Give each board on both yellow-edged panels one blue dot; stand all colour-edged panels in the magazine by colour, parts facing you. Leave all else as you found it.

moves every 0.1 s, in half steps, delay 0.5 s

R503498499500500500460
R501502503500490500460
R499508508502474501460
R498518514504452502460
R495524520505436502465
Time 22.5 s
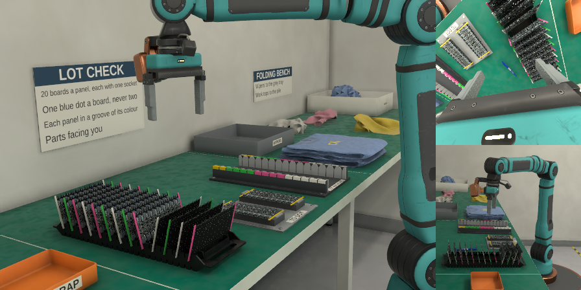C512 R476538510500600500422500437110

R495530522507424503500
R493530525507418503500
R491532525507416503500
R491532525507416503500
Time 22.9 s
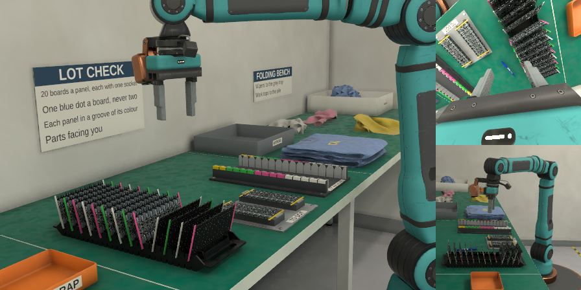C512 R475539511500600501429500429046

R492532523507416503500
R492532523508416501500
R494532524508416501500
R491530525506416501500
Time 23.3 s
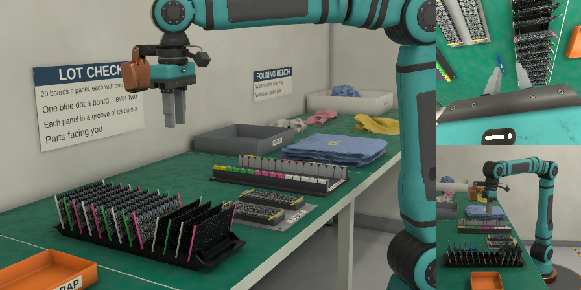C512 R474544515498600504464503407031

R491530525505416502500
R492532523505416502500
R492532523507416503500
R492532523508418501500
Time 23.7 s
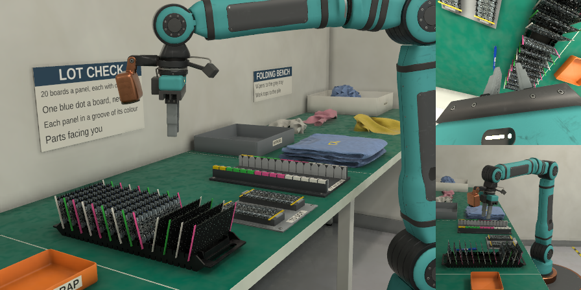C512 R473549518495600506504506400031

R492532523510418502500
R492530523511418500500
R494532524513416499500
R494530524514416498500
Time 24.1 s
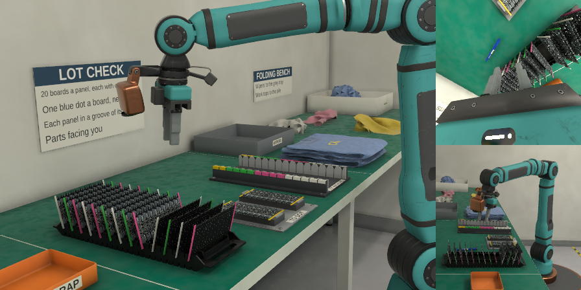C512 R471555522491599506552510415031

R491532525516418498500
R491532525517418497500
R491532525517418497500
R491530525517418497500
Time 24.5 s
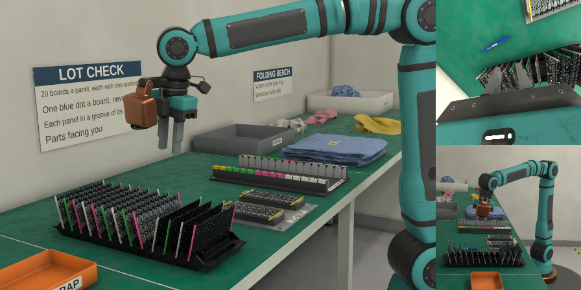C512 R469560525488599506580514442031

R492530523517418497500
R492530523516418498500
R492532523516418498500
R492530523516418498500
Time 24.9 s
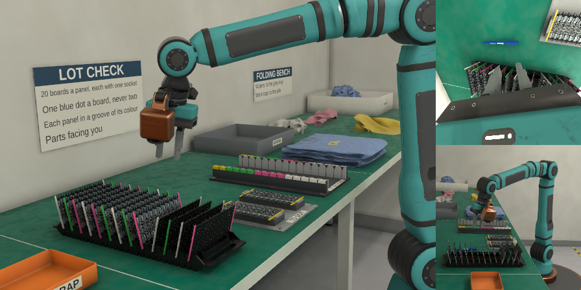C512 R467566530486599509598515490031

R492532523519418497500
R492532523519418497500
R489540524519418497500
R487554525516422498500
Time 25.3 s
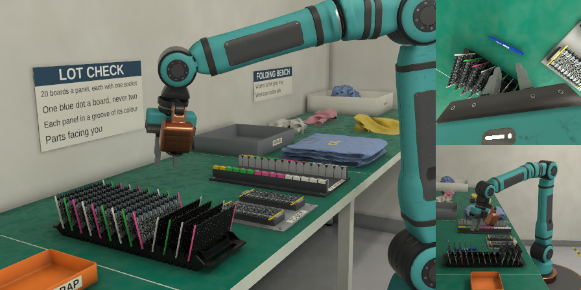C512 R466571533482598511593513535031

R483566523514434498500
R481574518510454498500
R486562511505474498500
R492538507502488501500
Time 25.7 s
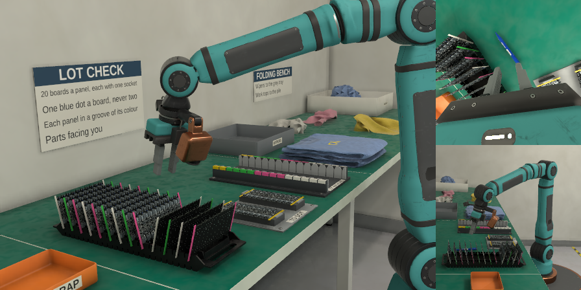C512 R464577537479597512569506573031

hold
hold
hold
hold
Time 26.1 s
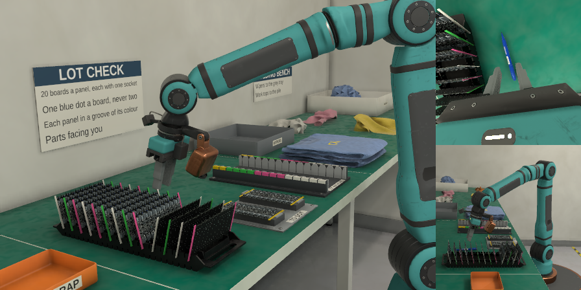C512 R461588540477597511544500590031

hold
R503496499
hold
R503494497
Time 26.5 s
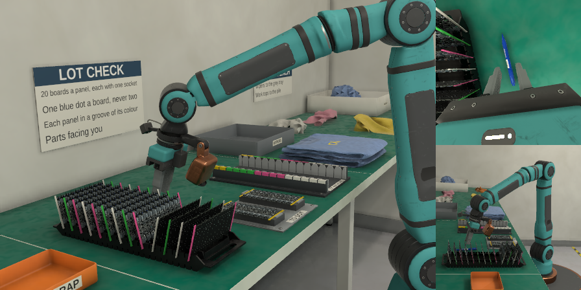C512 R461590541476597510542501591031

R505494498
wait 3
R497512501
R494530504
R489544506
R489548506
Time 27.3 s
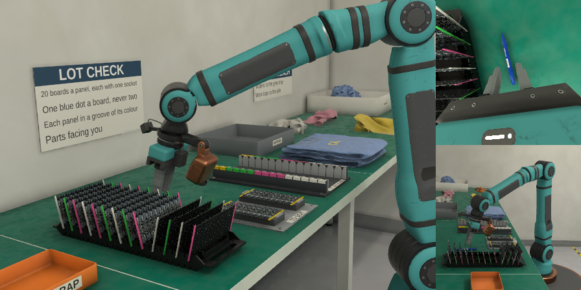C512 R461589540476597510542501591031

R491542505
R494534504
R497524503
hold
hold
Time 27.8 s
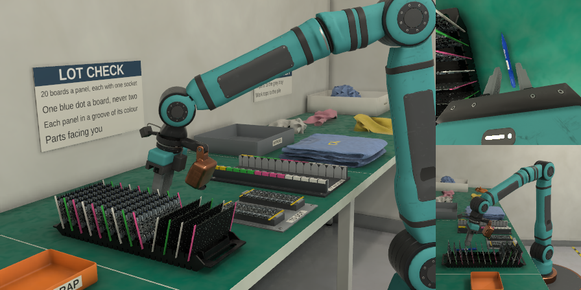C512 R460594541476597510542501591031

hold
hold
R503496499500500500468
hold
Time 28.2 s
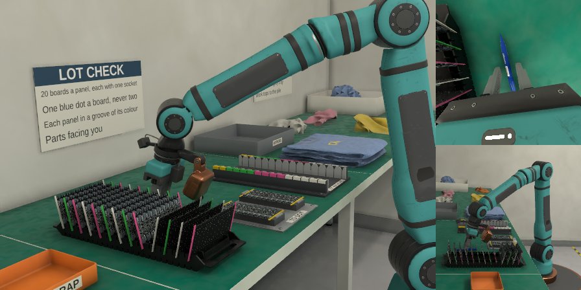C512 R458600542476597510542501591031

hold
hold
R502484501
R503458499
R513428495496502494500
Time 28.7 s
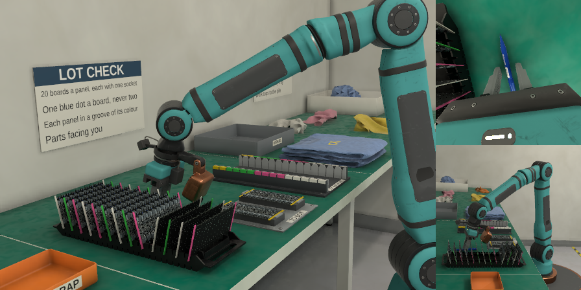C512 R458600542476597510542501591013

R532404488490508484500
R557404482480514471500
R579422472470520460500
R595442464462522452500
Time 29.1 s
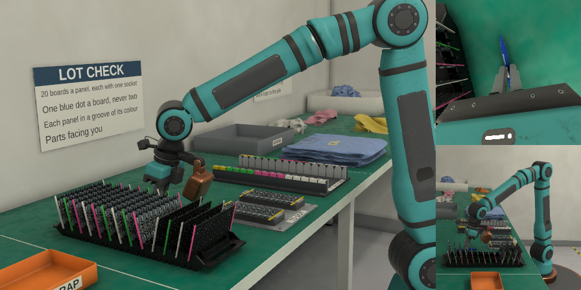C512 R458600542476597510542500591009

R602456458458524446500
R605462457456526443500
R605462457456526443500
R605462457456526443500
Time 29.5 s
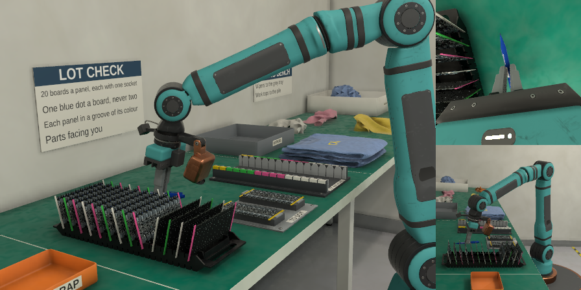C512 R463586540485599505546502589009

R605460457456526443500
R602464458456526443500
R597474460457526444500
R583492467464522453500
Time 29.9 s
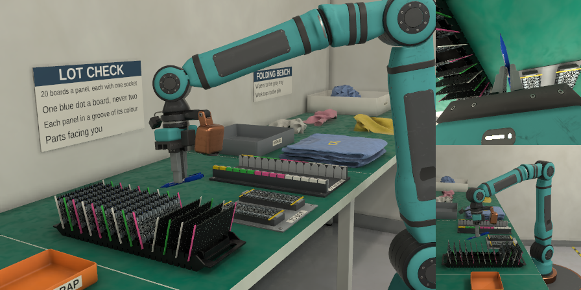C512 R478580534512598484559506581009

R562518475474516466500
R538528484483510479500
R519524491
R508512497
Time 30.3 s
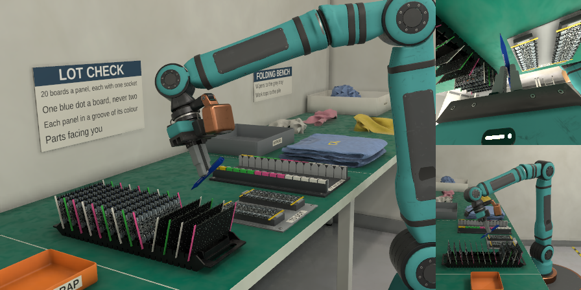C512 R494574527535584459571505570009

hold
hold
hold
hold
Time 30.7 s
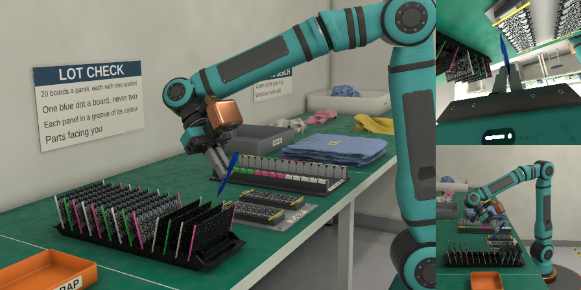C512 R503576523545570444578501563009

hold
hold
hold
R502498501
hold
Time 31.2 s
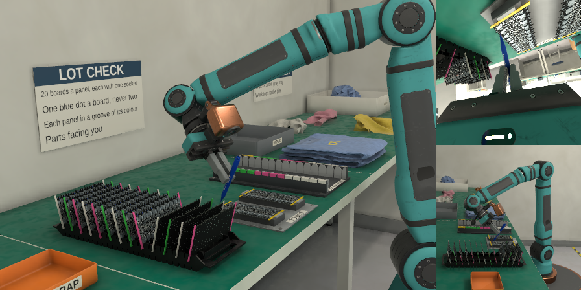C512 R503577523545569443578501563009

hold
R503506499
R503512499
R503516499
R503516499
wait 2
R502496501
R504492500
R514490493
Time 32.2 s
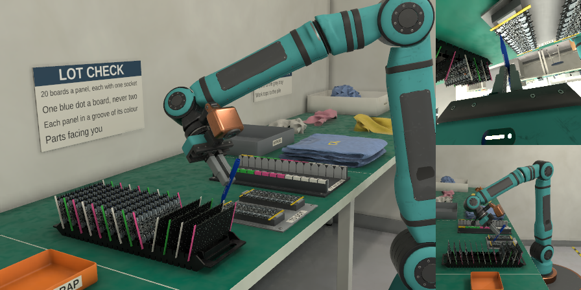C512 R503579523545569443578501563009

R524492486
R524498486
R515506491
hold
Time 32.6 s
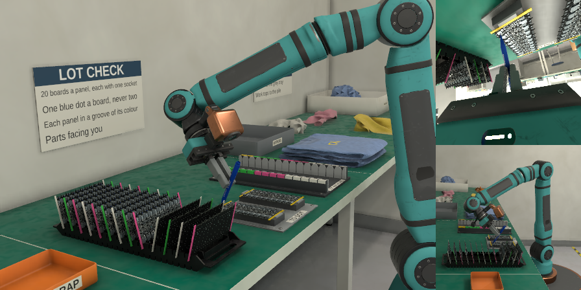C512 R503580523545569443578501563009

hold
R503496499
R505490498
R515490491
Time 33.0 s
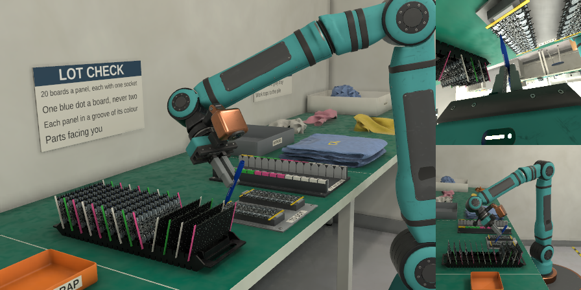C512 R506580521545569443578501563009

R524492486
R524500486
R515506491
hold
hold
